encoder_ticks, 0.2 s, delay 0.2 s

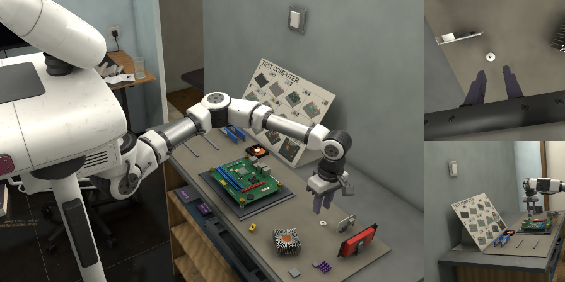R joints -18 100 93 84 80 89 22, 764 -240 68, 0 1 -100, -100 -2 0, 30. Torso joints 596. Base. Camera 84 -765 827, 42 72 -55, 86 -50 0
1848,3184,3103,3009,2959,3061,2303,30,596,0,0,2048

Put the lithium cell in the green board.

1876,3158,3127,2987,2983,3034,2301,31,596,0,0,2048
